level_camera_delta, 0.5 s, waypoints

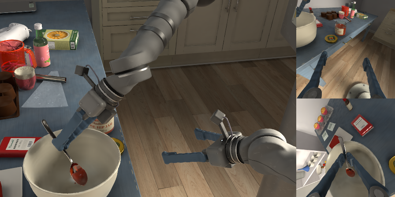R -184 560 622, -65 73 -20, 30 49 82, 7. L 125 620 694, -63 50 60, 69 0 73, 124. Camera 694, 3 56 83, 100 -5 0

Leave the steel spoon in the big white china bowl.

R506540493503500504493 L500500500500500500500
